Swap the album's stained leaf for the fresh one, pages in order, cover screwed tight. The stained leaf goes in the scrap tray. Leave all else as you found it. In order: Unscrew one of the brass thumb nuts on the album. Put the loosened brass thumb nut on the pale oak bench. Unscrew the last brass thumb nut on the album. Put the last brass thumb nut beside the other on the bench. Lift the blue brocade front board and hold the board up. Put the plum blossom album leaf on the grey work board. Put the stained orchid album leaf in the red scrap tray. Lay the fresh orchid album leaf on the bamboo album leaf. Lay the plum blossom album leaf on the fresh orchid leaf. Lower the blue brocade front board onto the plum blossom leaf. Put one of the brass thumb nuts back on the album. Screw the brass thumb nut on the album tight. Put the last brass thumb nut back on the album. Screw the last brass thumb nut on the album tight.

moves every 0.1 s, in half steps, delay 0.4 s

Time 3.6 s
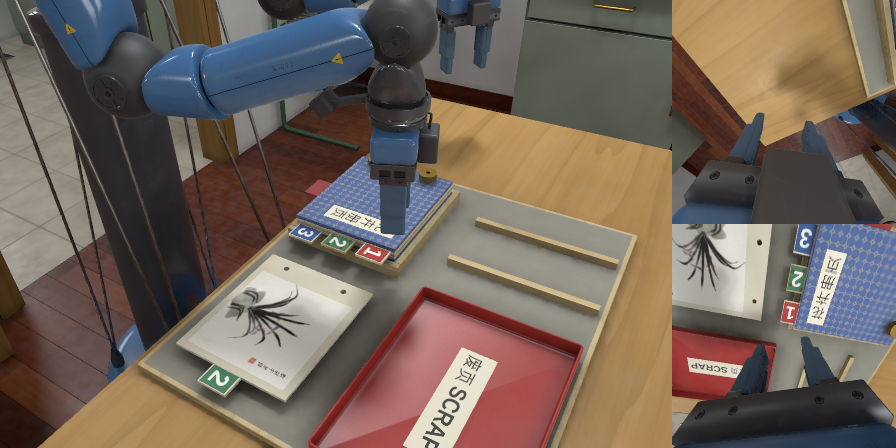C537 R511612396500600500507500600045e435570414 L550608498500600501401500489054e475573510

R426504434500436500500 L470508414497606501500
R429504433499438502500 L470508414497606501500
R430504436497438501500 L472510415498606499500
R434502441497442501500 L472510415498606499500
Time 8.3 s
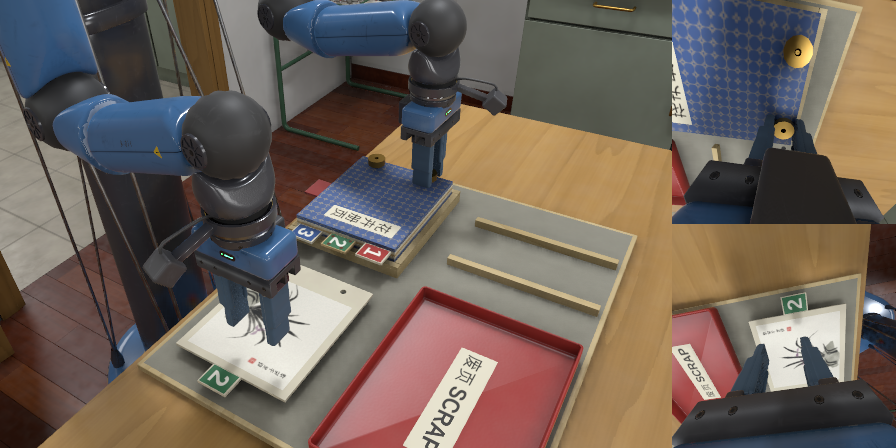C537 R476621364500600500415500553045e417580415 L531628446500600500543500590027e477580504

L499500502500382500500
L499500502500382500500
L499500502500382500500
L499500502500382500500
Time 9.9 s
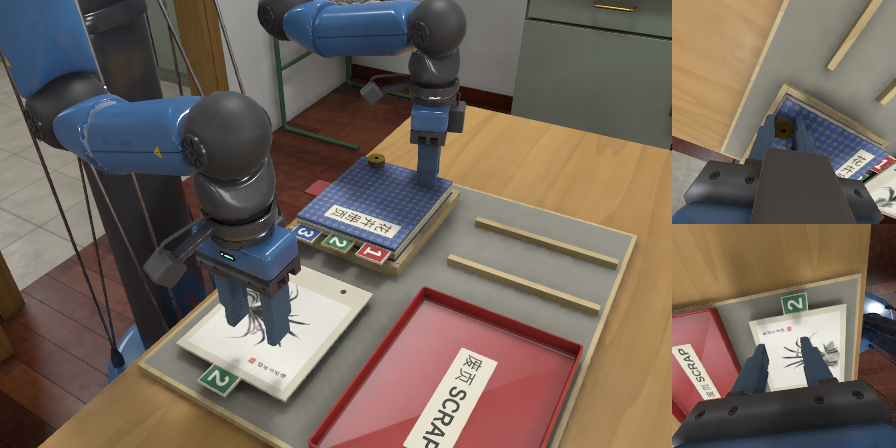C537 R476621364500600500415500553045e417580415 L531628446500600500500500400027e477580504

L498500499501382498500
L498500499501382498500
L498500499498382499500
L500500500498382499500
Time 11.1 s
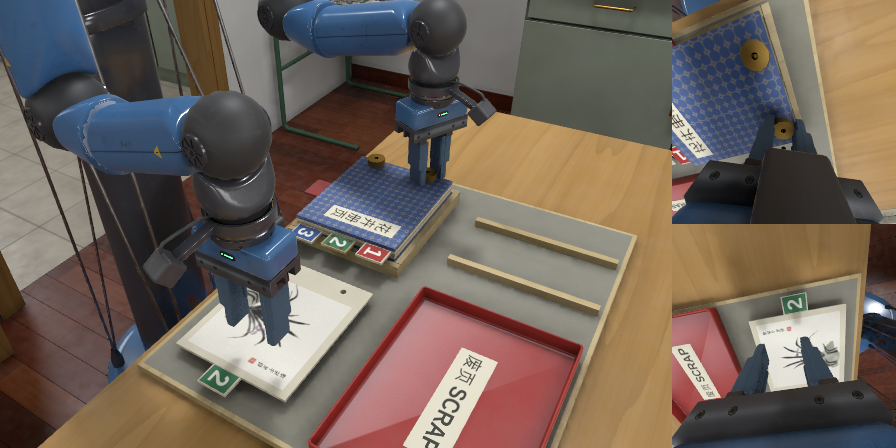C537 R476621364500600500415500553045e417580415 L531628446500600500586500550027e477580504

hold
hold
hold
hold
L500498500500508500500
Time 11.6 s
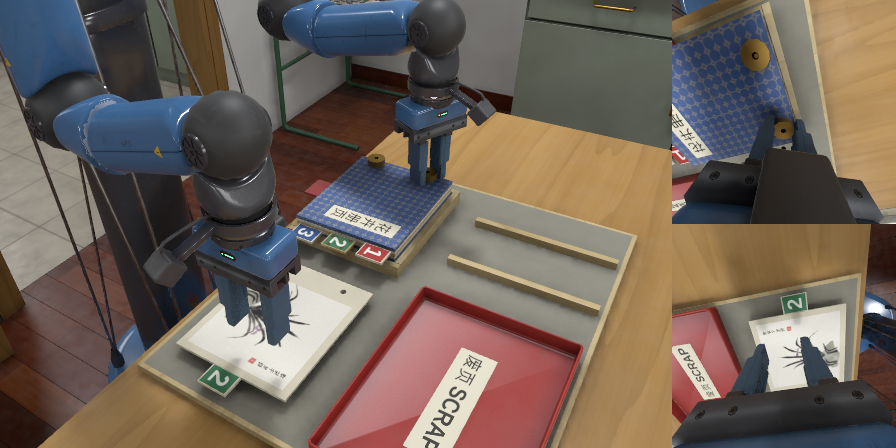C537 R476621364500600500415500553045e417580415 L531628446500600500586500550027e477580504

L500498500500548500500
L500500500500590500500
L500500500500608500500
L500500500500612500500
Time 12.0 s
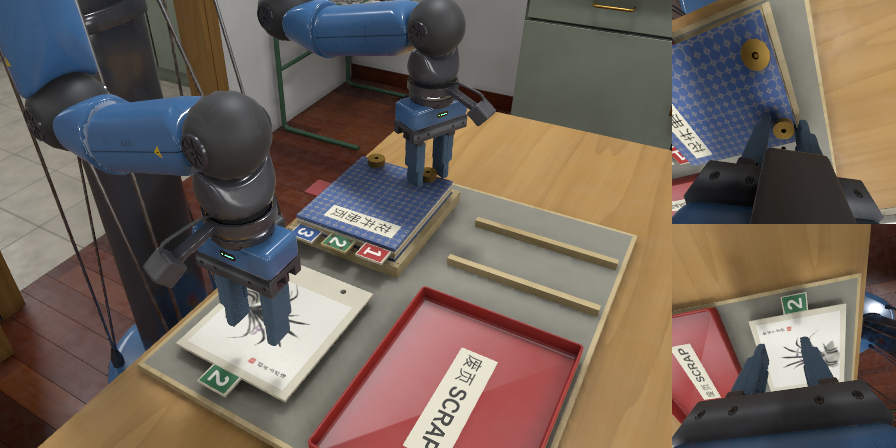C537 R476621364500600500416500553045e417580415 L531628446500600501587499550037e477580504

L500500500502612501500
L500500500502612501500
L500498500499612502500
L500498500499612502500
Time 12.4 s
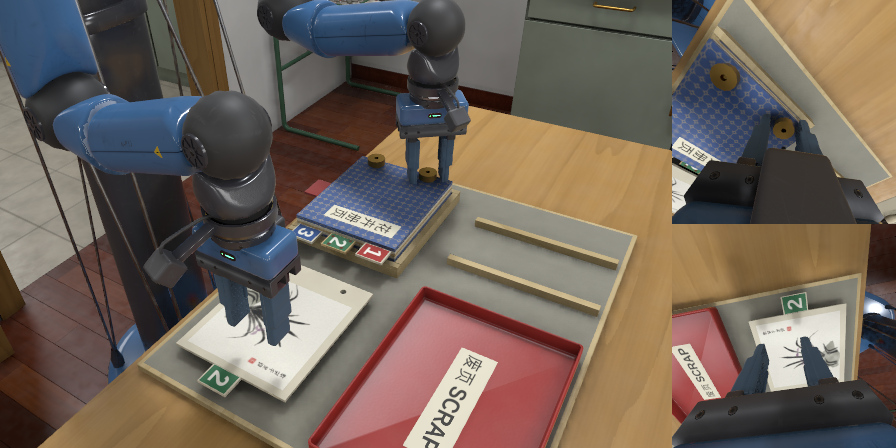C537 R476621364500600500415500553045e417580415 L531628446501600500599499486037e477580504

L500500500500612500500
L500500500500614500500
L499500502500612500500
L500500500500612500500
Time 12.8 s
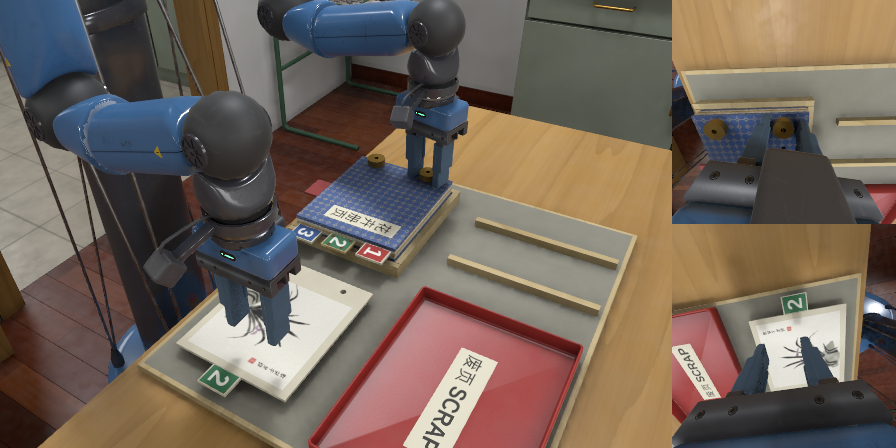C537 R476621364500600500415500553045e417580415 L531628446500600500555500417037e477580504

L500500500502612501500
L500498500502612501500
L500500500500612500500
L500500500500612500500
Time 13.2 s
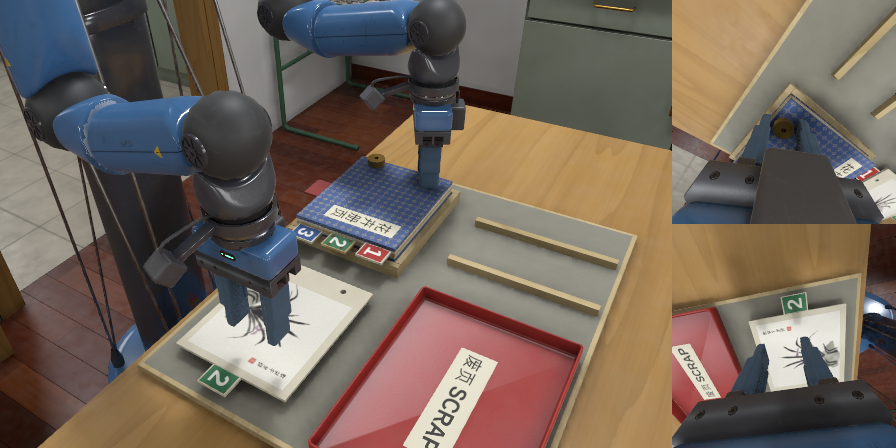C537 R476621364500600500415500553045e417580415 L531628446500600500473500404037e477580504

L498500499500612500500
L498498499500614500500
L500500500500614500500
L500500500500612500500
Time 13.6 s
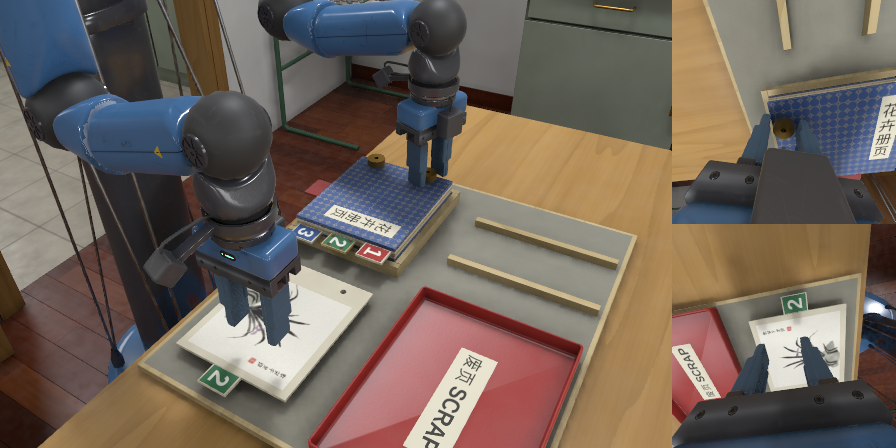C537 R476621364500600500415500553045e417580415 L531628446500600500410500456037e477580504

L500500500500612500500
L500498500500612500500
L499500502500612500500
L500500500500604500482
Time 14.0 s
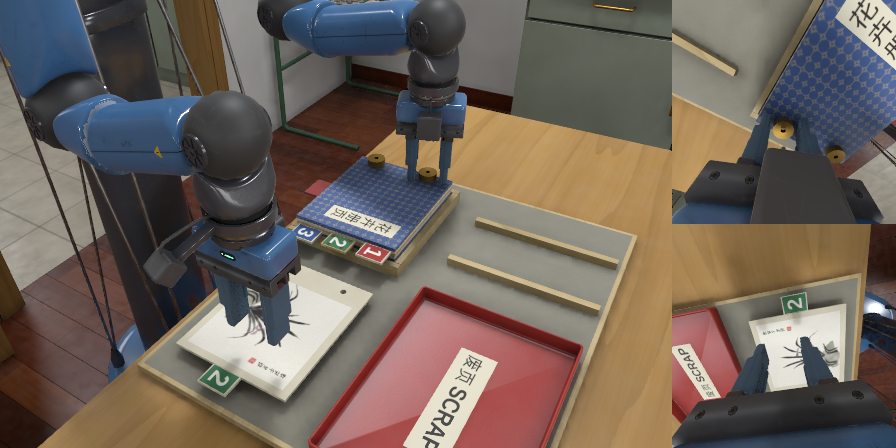C537 R476621364500600500415500553045e417580415 L531628446500600500408500539037e477580504

L500500500500564500500
L500498500500522500500
hold
hold
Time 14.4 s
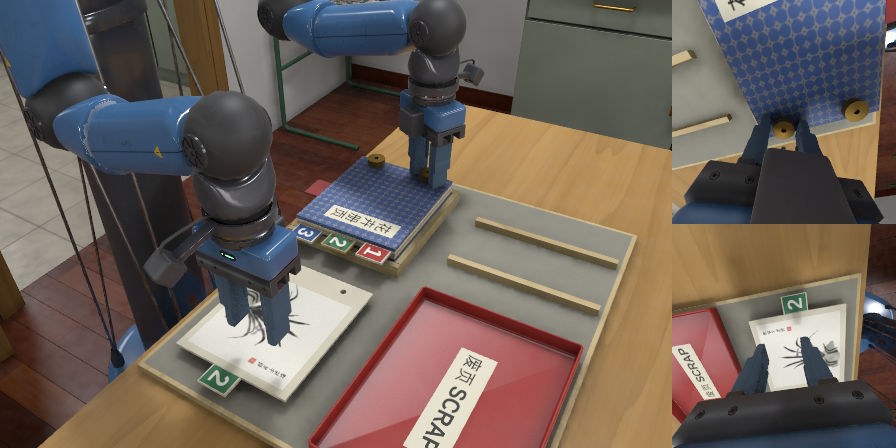C537 R476621364500600500415500553045e417580415 L531628446500600500468500595037e477580504

hold
L500500500500492500500
L500500500500454500500
L500500500500412500500
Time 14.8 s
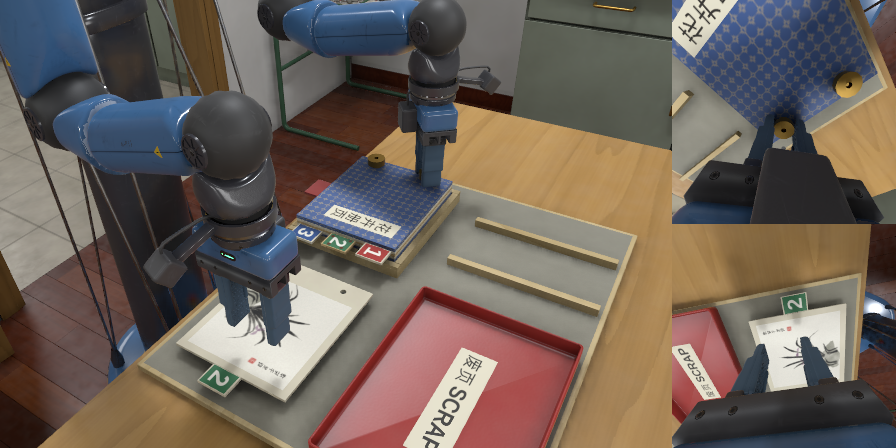C537 R476621364500600500415500553045e417580415 L531628446500600500487500599026e477580504

L500500500500392500500
L500500500500388500500
L500500500500386500500
L500500500500386500500
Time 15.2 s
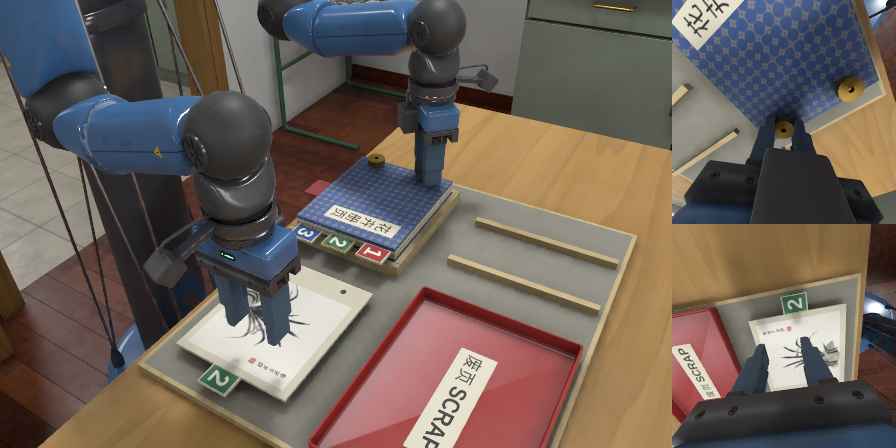C537 R476621364500600500415500553045e417580415 L531628446500600500463500593025e477580504

L500500500500388500500
L500500500500388500500
L500500500500388500500
L500500500500388500500
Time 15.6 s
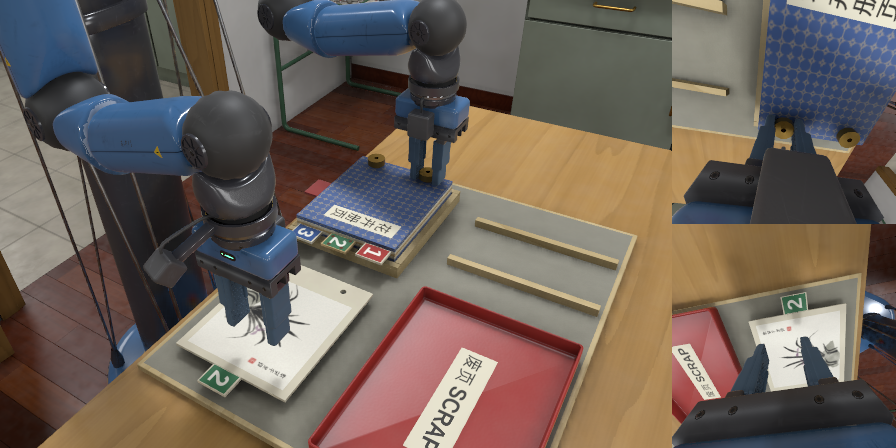C537 R476621364500600500415500553045e417580415 L531628446500600500406500534025e477580504

L500500500501388498500
L500500500501388498500
L500500500500388500500
L500500500500388500500
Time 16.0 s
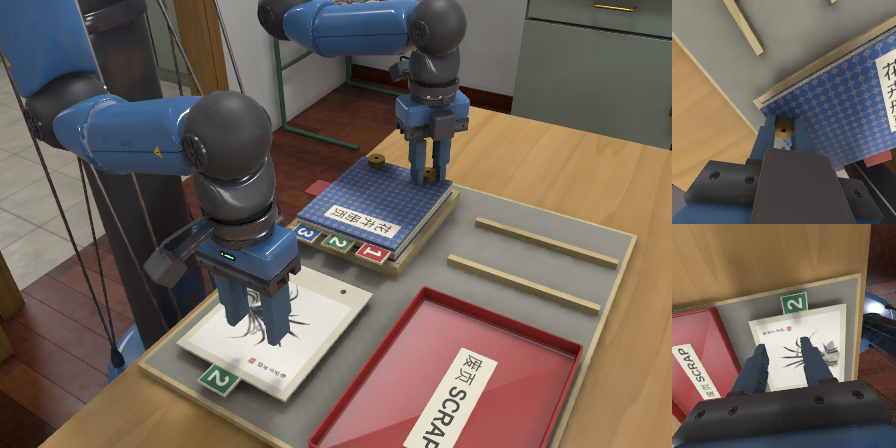C537 R476621364500600500415500553045e417580415 L531628446500600500412500452025e477580504

L500500500500386500500
L500500500500386500500
L500500500501388498500
L500500500501388498500
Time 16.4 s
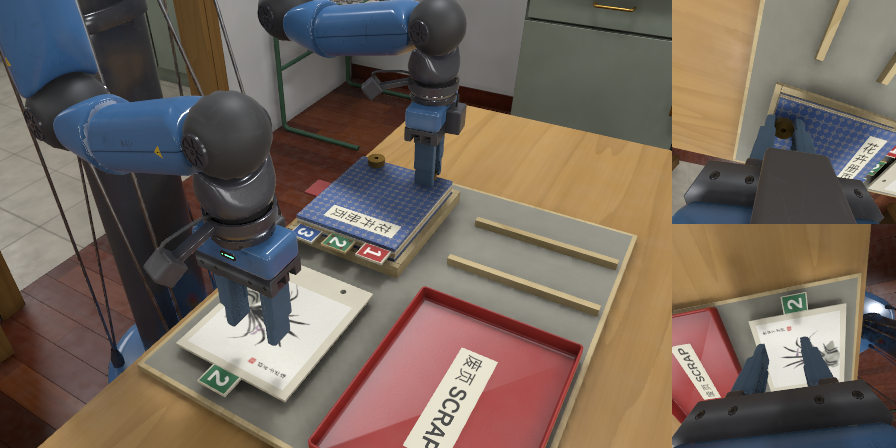C537 R476621364500600500415500553045e417580415 L531628446500600500478500402025e477580504

L500500500500388500500
L500500500500388500500
L500500500500388500500
L500500500501388498500
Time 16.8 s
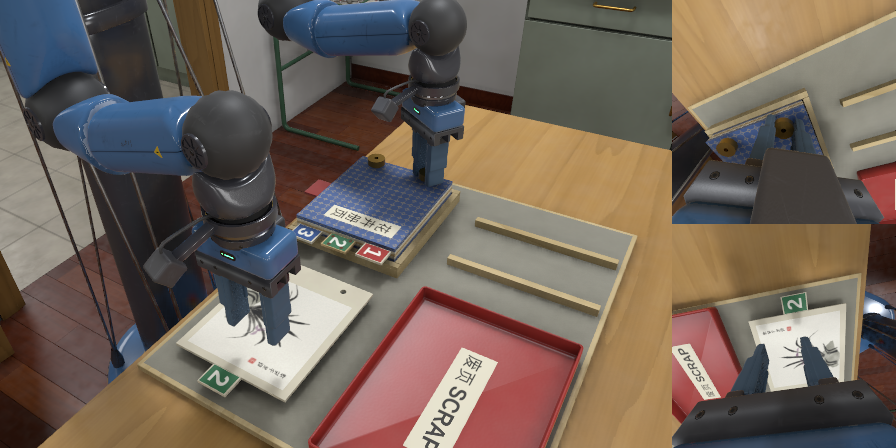C537 R476621364500600500415500553045e417580415 L531627446500600501559500419025e477580504

L500500500501388498500
L500500500498394499500
L500500500498434499500
L500500500501476498500
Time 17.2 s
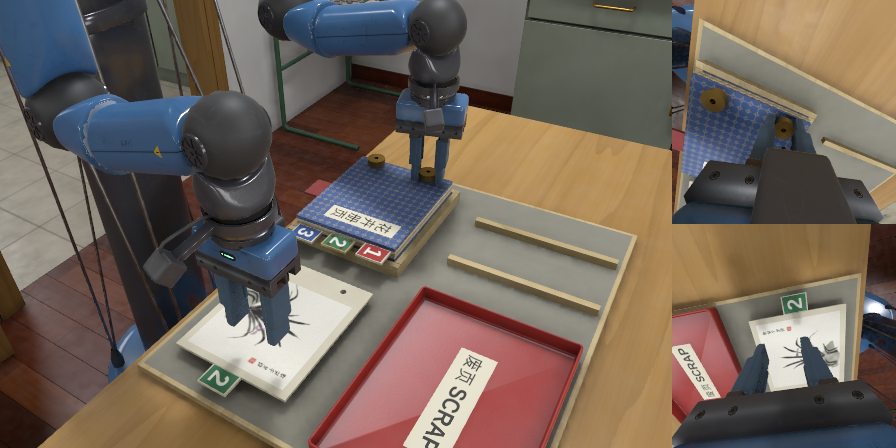C537 R476621364500600500415500553045e417580415 L531627446500600501600500491025e477580503

hold
hold
L500500500500502500512
hold
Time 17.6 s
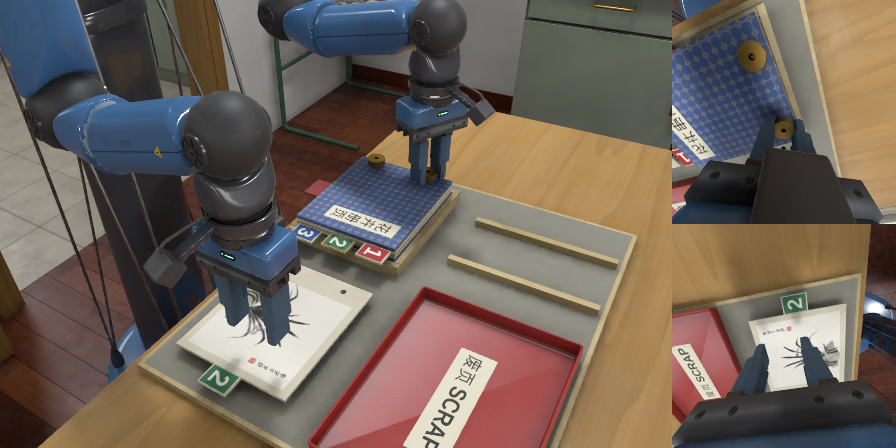C537 R476621364500600500416500553045e417580415 L531627446500600500587500550025e477580504

hold
hold
L500500500500506500500
L500500500500546500500
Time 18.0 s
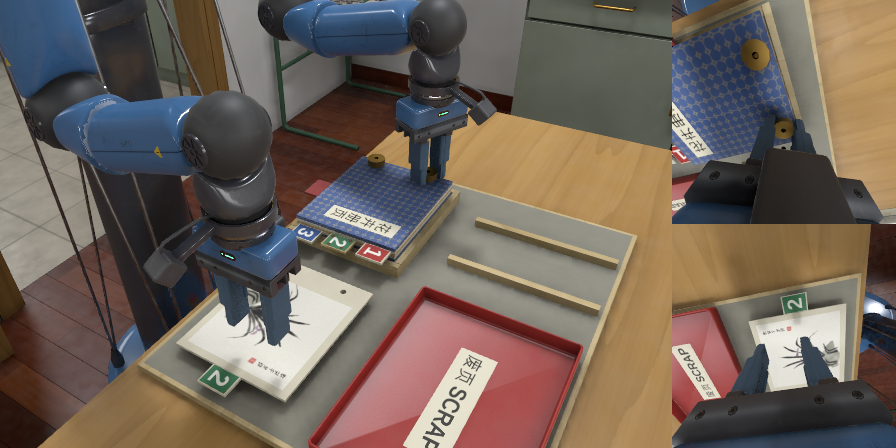C537 R476621364500600500415500553045e417580415 L531627446500600500587500550026e477580504

L500500500500590500500
L500498500500608500500
L500498500500610500500
L500500500500612500500
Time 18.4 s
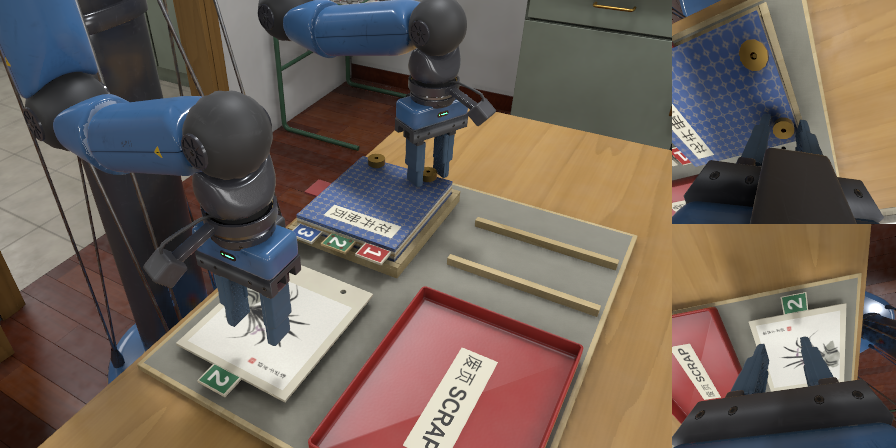C537 R476621364500600500415500553045e417580415 L531628446500600500593500537037e477580504

L500500500500612500500
L499500502500612500500
L499500502500612500500
L500500500500612500500
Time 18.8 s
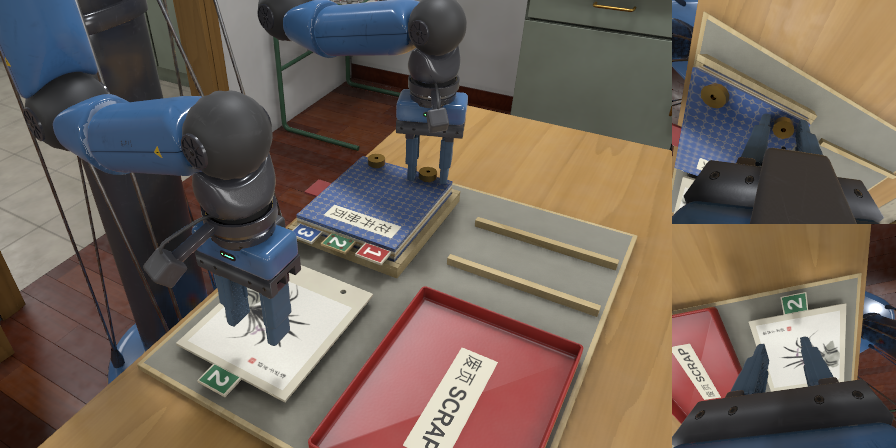C537 R476621364500600500415500553045e417580415 L531627446500600500590500456037e477580504

L501498498500612500500
L500498500502612501500
L500500500502610501500
L500500500500610500500
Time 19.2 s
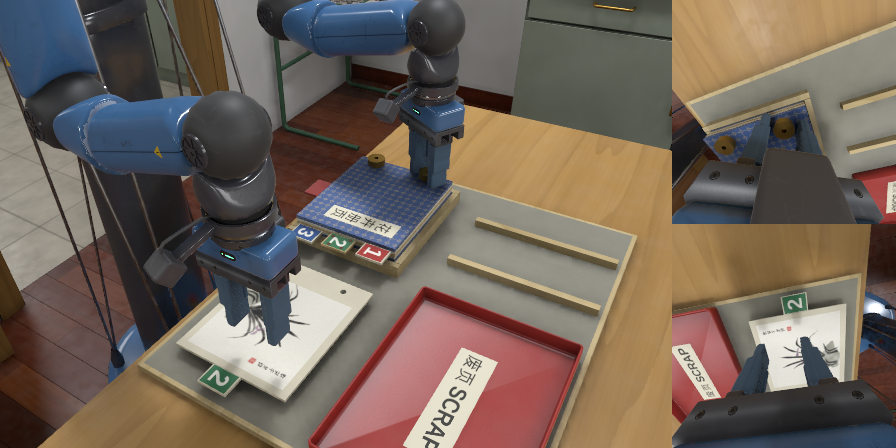C537 R476621364500600500415500553045e417580415 L531628446501600500527500404037e477580504

L500500500500612500500
L500500500500612500500
L500500500500612500500
L500498500500612500500
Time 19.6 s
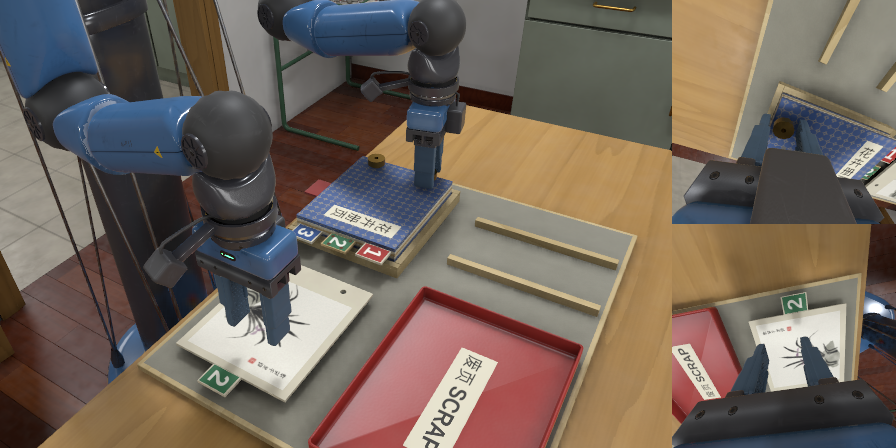C537 R476621364500600500415500553045e417580415 L531627446500600500446500416037e477580504

L500498500502612501500
L500500500502612501500
L498500499500612500500
L497500501500610500500
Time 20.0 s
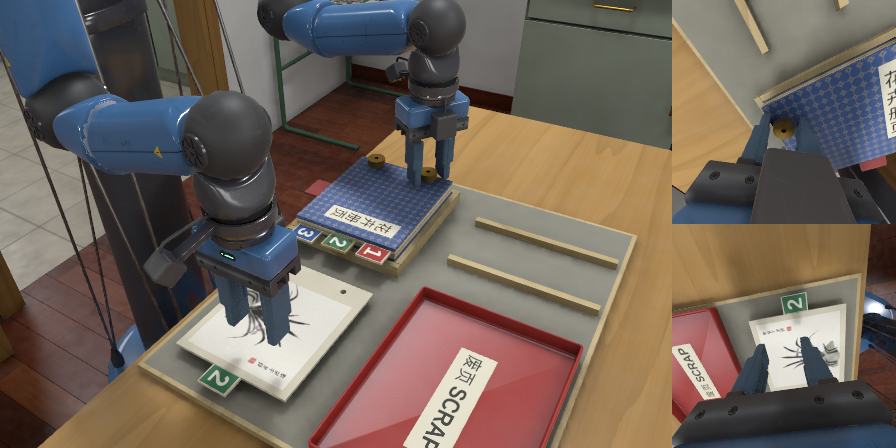C537 R476621364500600500415500553045e417580415 L531627446500600500401500485037e477580504

L499500502500610500500
L500500500500612500500
L500500500500612500500
L500498500500612500500
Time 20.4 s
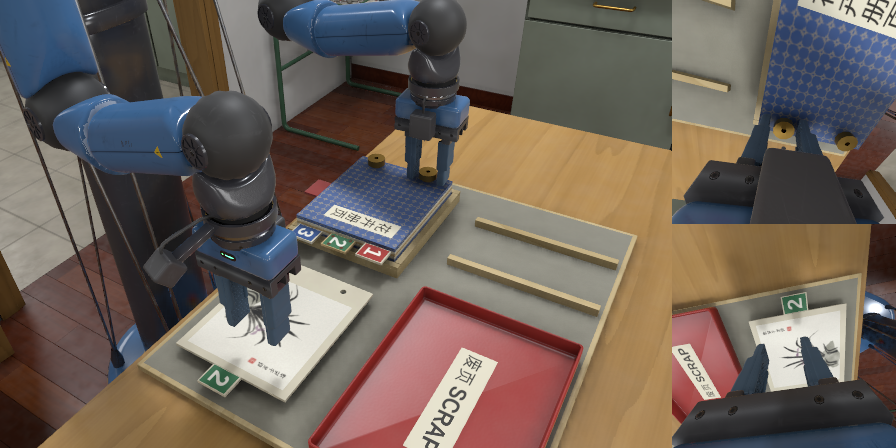C537 R476621364500600500415500553045e417580415 L531627446500600500423500564037e477580504

L500498500500604500482
L500500500500564500500
L500500500500522500500
L500500500500504500500
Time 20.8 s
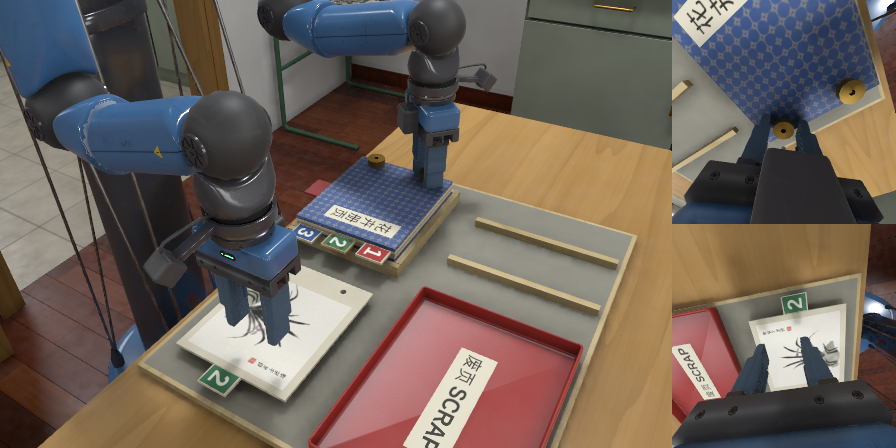C537 R476621364500600500415500553045e417580415 L531627446500600500497500600037e477580504

hold
hold
L500498500500492500493
L500498500500452500504
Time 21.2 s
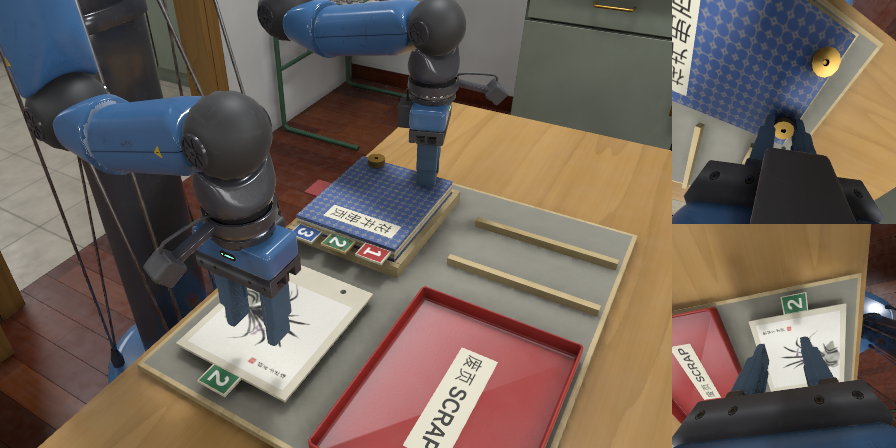C537 R476621364500600500415500553045e417580415 L531628446500600500526500597025e477580504

L500498500500410500500
L500498500500392500500
L500498500500390500500
L500498500500390500500
L500498500500388500500
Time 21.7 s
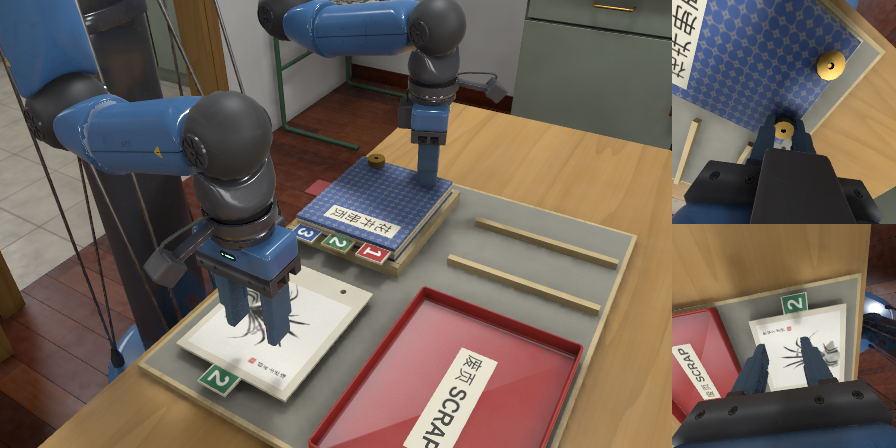C537 R476621364500600500415500553045e417580415 L531628446500600500501500600025e477580504

L500498500500388500500
L500498500501388498500
L500498500501388498500
L500498500500388500500
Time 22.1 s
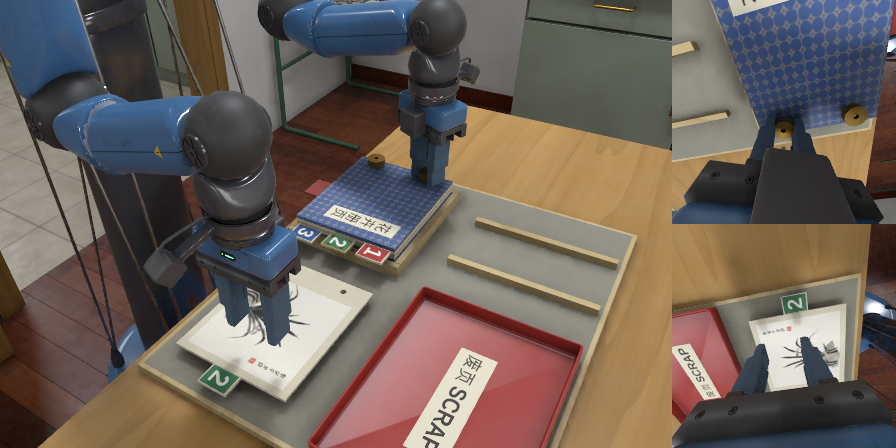C537 R476621364500600500415500553045e417580415 L531627446500600500427500568025e477580504

L500498500498388499500
L499498502499388497500
L499498502500388500500
L500498500500388500500
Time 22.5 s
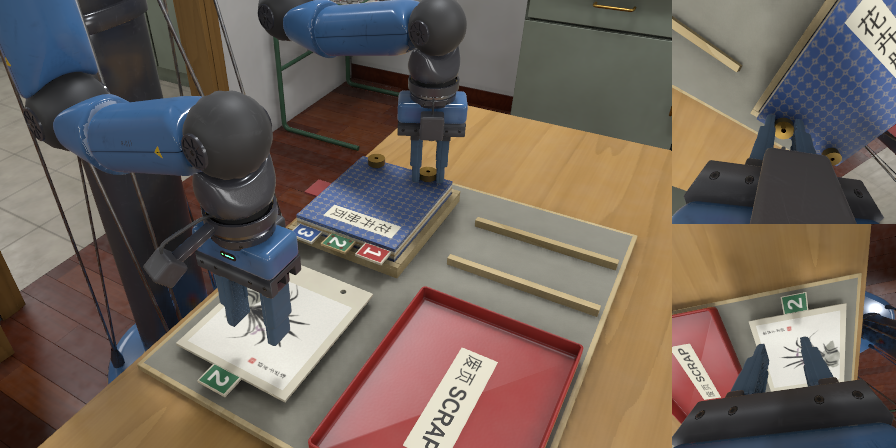C537 R476621364500600500415500553045e417580415 L531627446500600501400500490025e477580504

L500498500500388500500
L500498500500388500500
L500498500501388498500
L500498500501388498500
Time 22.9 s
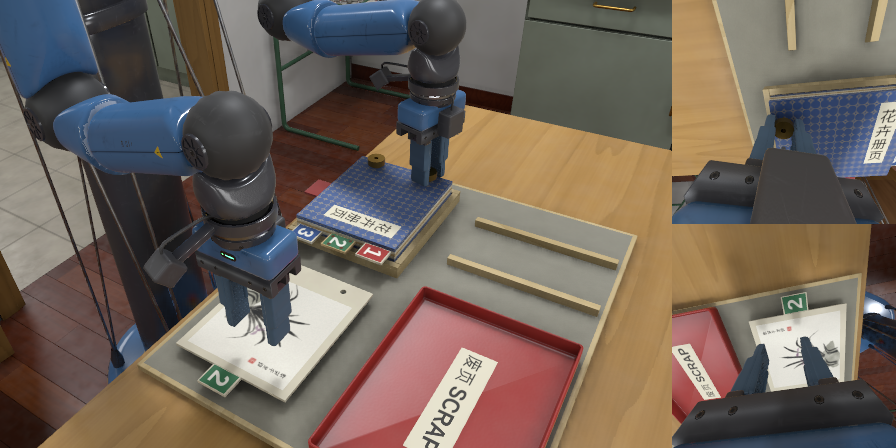C537 R476621364500600500416500553045e417580415 L531627446500600500442500419025e477580504

L500498500500388500500
L500498500500388500500
L500498500500388500500
L500498500500388500500
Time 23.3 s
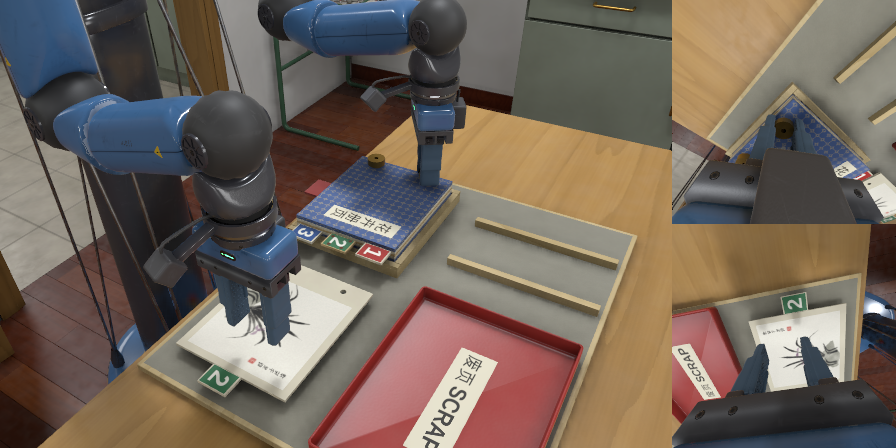C537 R476621364500600500415500553045e417580415 L531627446500600500522500402025e477580504

L500498500501388498500
L500498500501388498500
L500498500501390498500
L500498500499396497500
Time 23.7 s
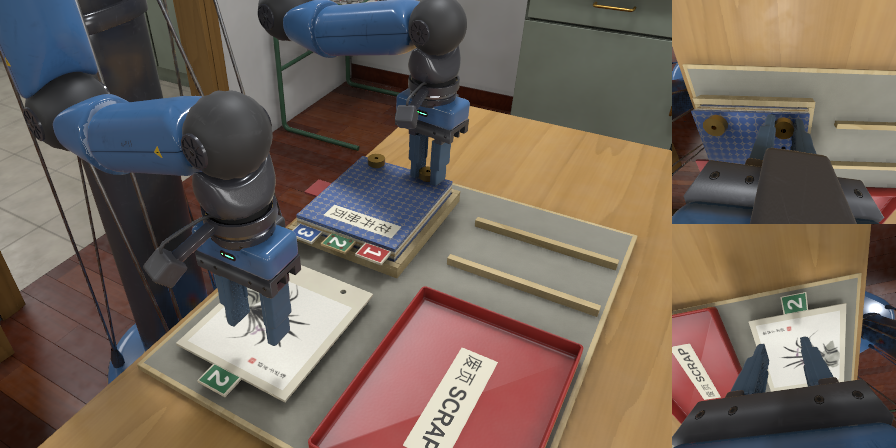C537 R476621364500600500415500553045e417580415 L531627446500600500588500452025e477580504

L500498500499434497500
hold
L500500500500498500500
L500500500500500500500
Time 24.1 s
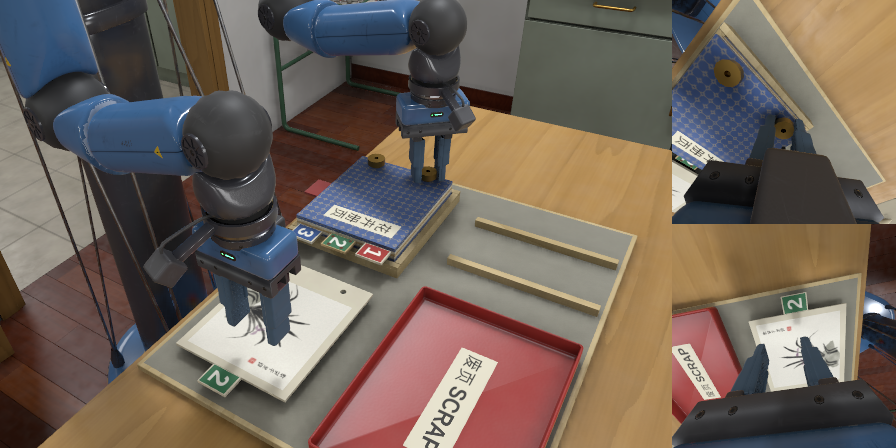C537 R476621364500600500415500553045e417580415 L531627446500600501595500533025e477580504

hold
L500500500500500500512
hold
hold
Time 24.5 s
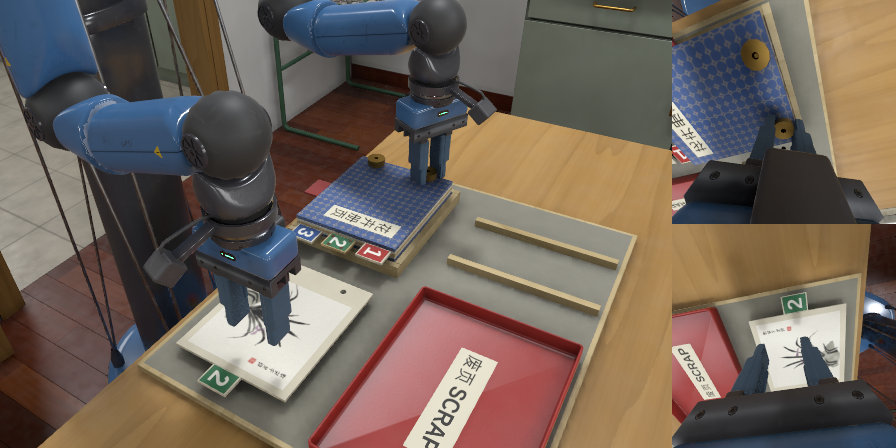C537 R476621364500600500415500553045e417580415 L531627446500600500587500550025e477580504

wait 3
L500498500500508500500
L500498500500546500500
L500500500500588500500
L500500500500608500500
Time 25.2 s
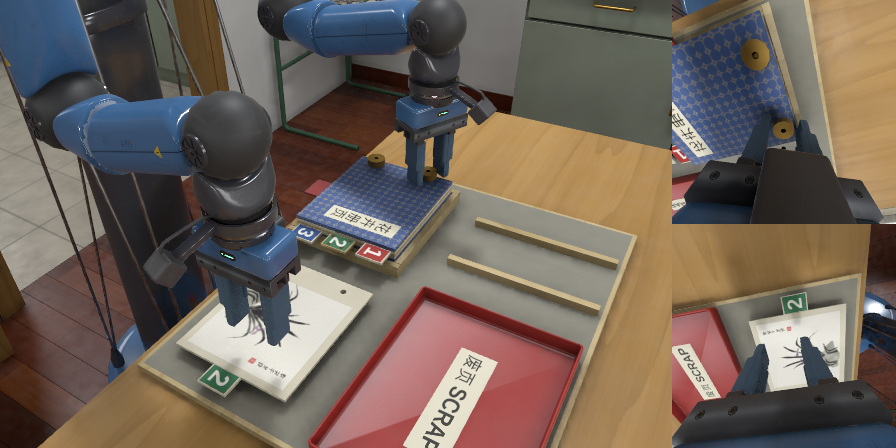C537 R476621364500600500415500553045e417580415 L531627446500600500587500550037e477580504

L500500500500612500500
L500500500500612500500
L499500502500612500500
L499498502500612500500
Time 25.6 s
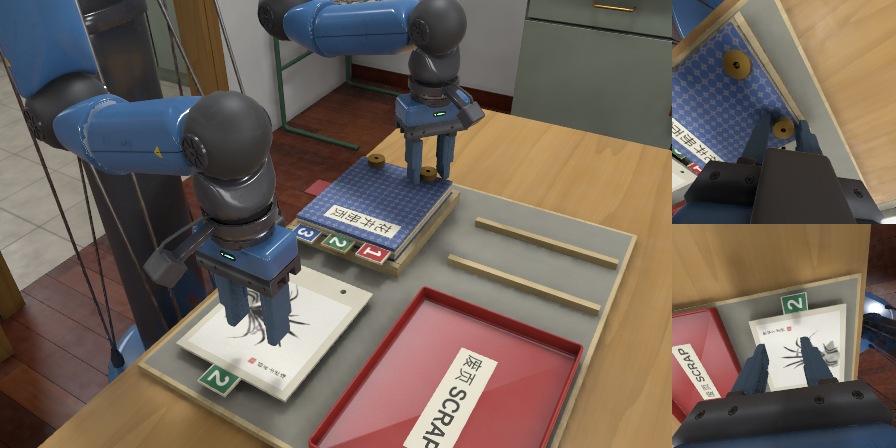C537 R476621364500600500415500553045e417580415 L531627446500600500600500508037e477580504

L500498500500612500500
L500500500502612501500
L500500500502610501500
L500500500500610500500
